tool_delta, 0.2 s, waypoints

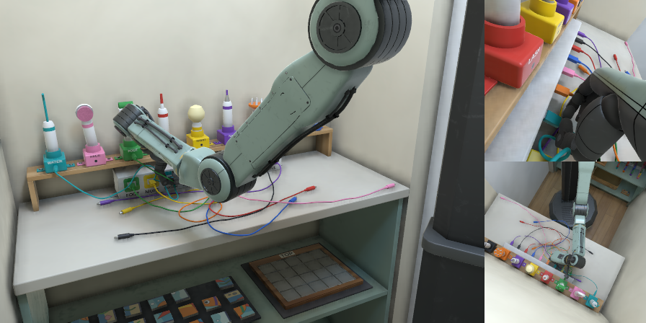R -207 500 1156, -12 97 20, 94 5 33, 0, tips 23 48 128, 24 68 131, 8 53 90, -13 48 80. Base. Camera 533, -1 35 94, 100 2 0

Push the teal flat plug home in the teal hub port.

R504497499500500498500t500506500i499500500m500500500r500500500 B500500499
